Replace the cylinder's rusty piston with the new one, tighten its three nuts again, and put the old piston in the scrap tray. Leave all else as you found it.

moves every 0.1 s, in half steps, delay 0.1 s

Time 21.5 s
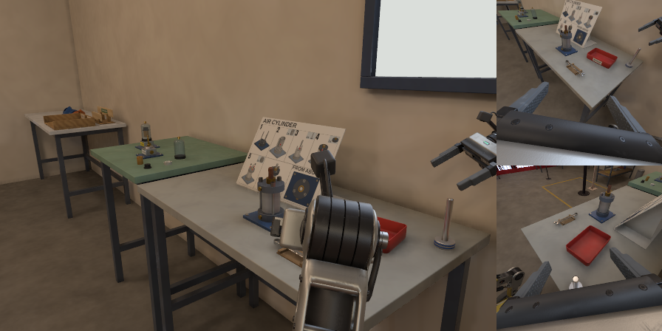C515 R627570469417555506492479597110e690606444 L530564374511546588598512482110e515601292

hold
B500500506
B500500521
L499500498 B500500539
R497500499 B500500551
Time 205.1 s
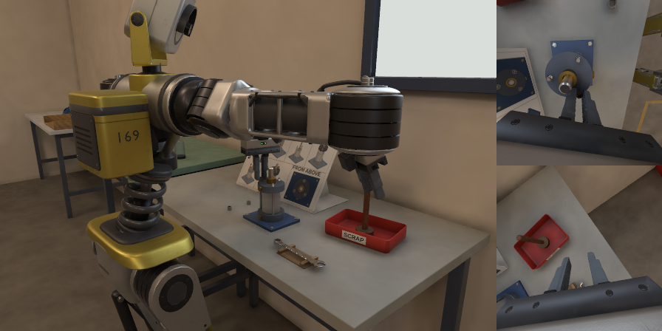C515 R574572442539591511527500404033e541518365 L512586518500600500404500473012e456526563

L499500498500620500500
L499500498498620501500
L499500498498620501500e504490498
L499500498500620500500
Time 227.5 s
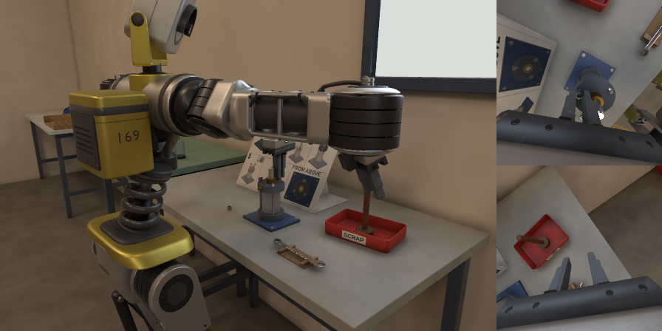C515 R574572442539591511527500404033e541518365 L527586520500600500429500430012e464525556

L500498500500616500500
L500498500500618500500
L500498500500618500500
L500498500500616500500
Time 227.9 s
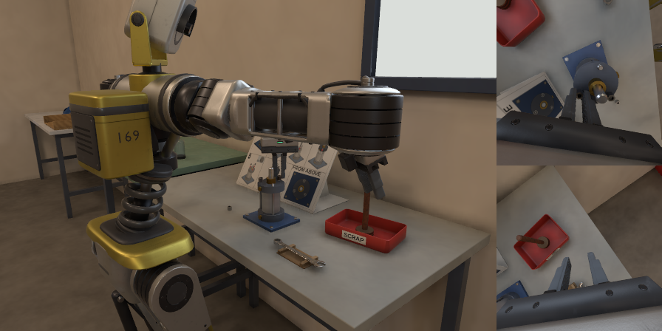C515 R574572442539591511527500404033e541518365 L527586520500600500400500510012e464524556

L500498500500616500500
L500498500500618500500
L500498500500606500500
L500498500500586500500
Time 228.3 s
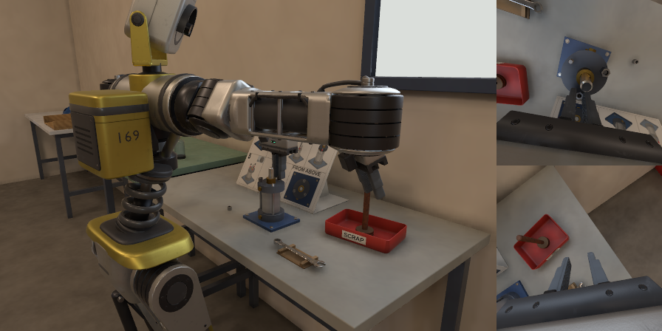C515 R574572442539591511527500404033e541518365 L527586520500600500443500582012e464524556

L500498500500556500510
L500498500500526500508
hold
hold
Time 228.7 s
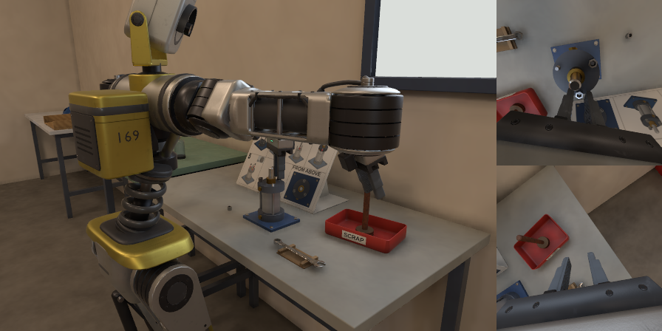C515 R574572442539591511527500404033e541518365 L527585520500600500474500597020e464524556

L500498500500494500500
L499492498500488500500
L499490498500462500500
L500492500500422500500
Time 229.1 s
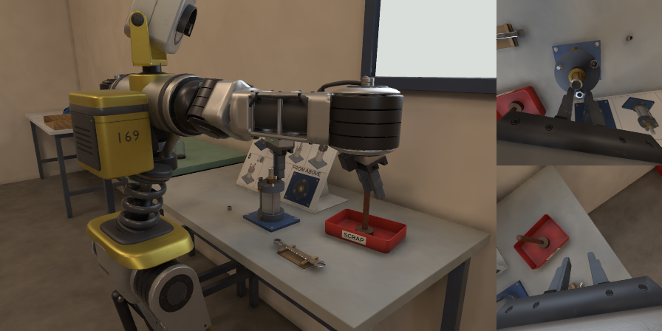C515 R574572442539591511527500404033e541518365 L527584520500600500467500594020e464523556

L500496500500394500500
L500498500500386500500
L500500500500384500500e502494499
L500500500500384500500
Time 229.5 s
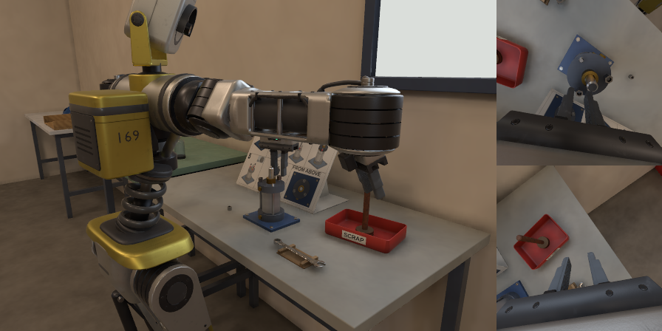C515 R574572442539591511527500404033e541518365 L526584520500600500410500545020e464523556

L500500500500384500500
L500500500500384500500
L500500500500386500500
L501502497500386500500
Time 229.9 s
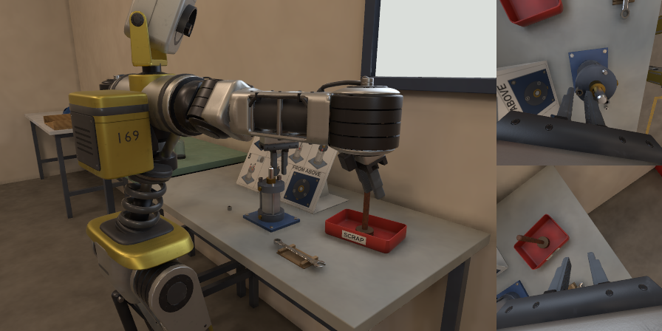C515 R574572442539591511527500404033e541518365 L526583520500600500404500470020e464522556

L500502500500384500500
L500500500500384500500
L500502500500384500500
L499502498500384500500
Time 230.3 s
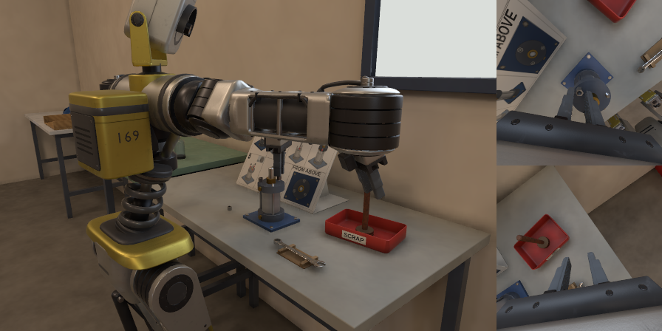C515 R574572442539591511527500404033e541518365 L527583520500600500470500405020e465523556

L500500500500384500500
L500500500500386500500
L500500500502386499500
L500500500502384499500
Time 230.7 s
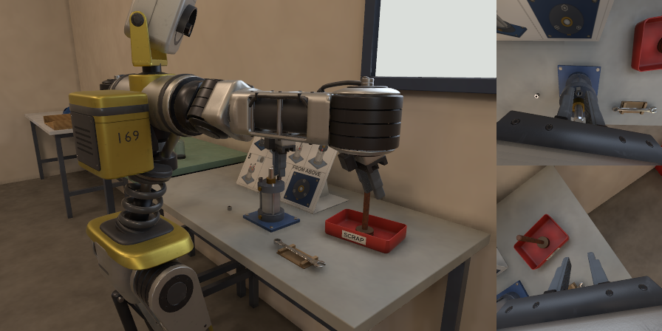C515 R574572442539591511527500404033e541518365 L527584520500600500553500415020e464524556

L500502500500396500500
L500506500500418500500
L501508502500446500500
L500510500500476500500
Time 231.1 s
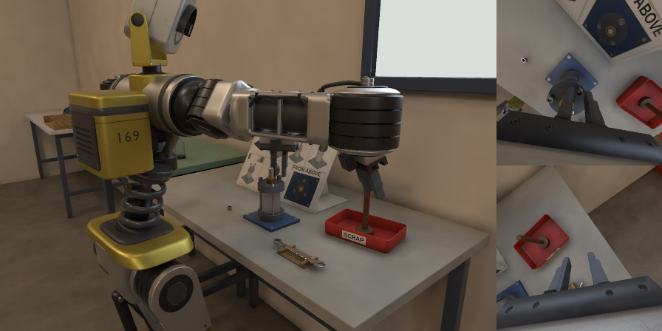C515 R574572442539591511527500404033e541518365 L527584520500600500595500469020e464524556

hold
hold
L500500500
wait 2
L500500500500500500480
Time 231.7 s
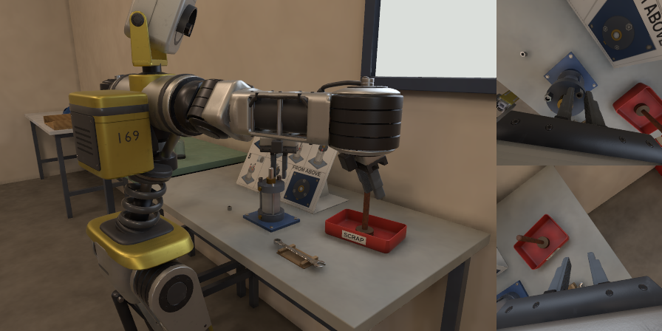C515 R574572442539591511527500404033e541518365 L527586520500600500597500474020e464525556

hold
hold
hold
L500500500500526500500
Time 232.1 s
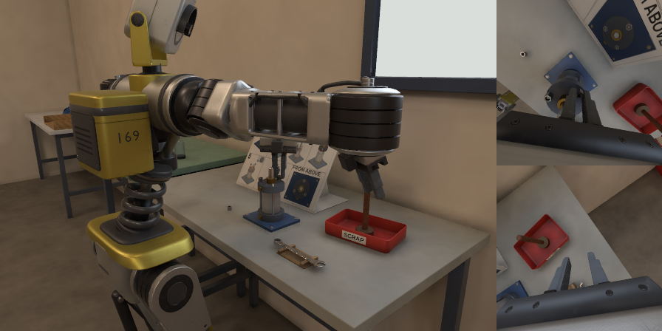C515 R574572442539591511527500404033e541518365 L527586520500600500597500474012e464525556

L500500500500572500500
L500500500500606500500
L500500500500616500500
L500500500500616500500
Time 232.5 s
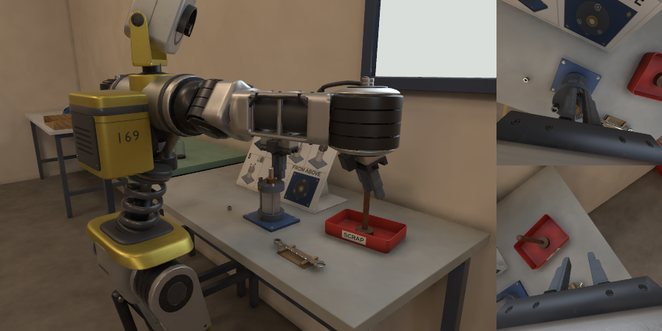C515 R574572442539591511527500404033e541518365 L526586520500600500567500426012e464525556

L500500500500616500500
L502500499500618500500
L502500499500618500500
L502500499500616500500
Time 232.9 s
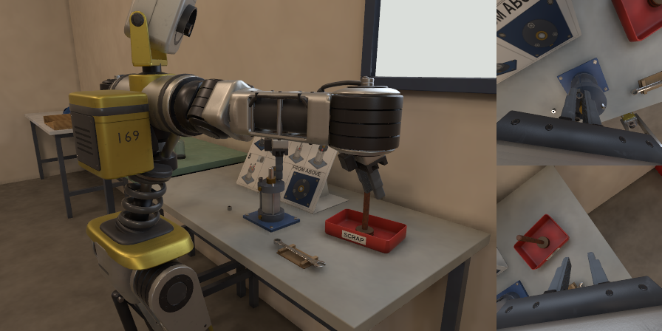C515 R574572442539591511527500404033e541518365 L526586520500600500486500401012e464524556

L502500499498616501500
L502500499498618501500
L502500499500618500500
L502500499500616500500
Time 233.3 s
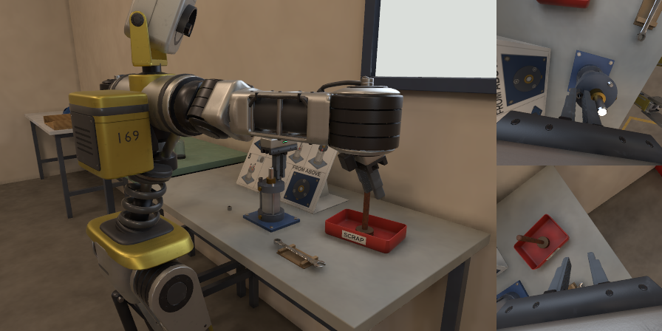C515 R574572442539591511527500404033e541518365 L526586520500600500415500447012e465524556

L501500497500616500500
L501500497500618500500
L499500498498618501500
L499500498498616501500
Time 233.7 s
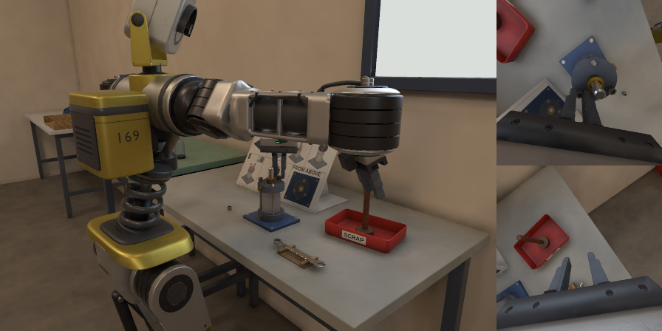C515 R574572442539591511527500404033e541518365 L527586520500600501405500531012e465524556

L499500498500616500500
L499500498500606500500
L499500498500586500500
L499500498500558500510
